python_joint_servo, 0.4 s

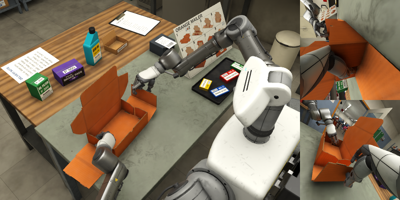R joints 76 65 -111 94 22 24 52, 652 -186 95, 14 36 -92, 32 86 39, 23, tips 15 25 123, 17 81 123, 7 48 81, -11 43 71. L joints 28 46 -59 114 5 -39 -12, 627 126 27, 76 11 -64, -15 99 0, 0, tips 17 -42 133, 25 -55 136, 5 -54 134, -11 -54 131. Torso joints 714. Base. Camera -33 510 1087, 46 -51 -73, -75 -66 -1
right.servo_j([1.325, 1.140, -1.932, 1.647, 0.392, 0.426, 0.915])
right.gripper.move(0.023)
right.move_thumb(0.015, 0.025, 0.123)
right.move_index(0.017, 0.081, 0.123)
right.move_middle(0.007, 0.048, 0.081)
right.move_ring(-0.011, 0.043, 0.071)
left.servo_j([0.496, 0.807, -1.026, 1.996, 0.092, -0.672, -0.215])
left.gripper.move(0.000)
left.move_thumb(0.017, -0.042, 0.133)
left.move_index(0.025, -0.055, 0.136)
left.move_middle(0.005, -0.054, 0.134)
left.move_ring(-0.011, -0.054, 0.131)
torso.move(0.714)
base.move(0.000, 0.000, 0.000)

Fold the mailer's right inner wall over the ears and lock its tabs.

right.servo_j([1.446, 1.090, -1.938, 1.772, 0.387, 0.252, 1.024])
right.move_thumb(0.015, 0.025, 0.122)
right.move_middle(0.007, 0.047, 0.080)
left.servo_j([0.476, 0.790, -1.024, 1.962, 0.066, -0.645, -0.221])
left.move_thumb(0.023, -0.084, 0.110)
left.move_index(0.018, -0.028, 0.121)
left.move_middle(0.005, -0.045, 0.128)
left.move_ring(-0.011, -0.050, 0.128)
torso.move(0.712)
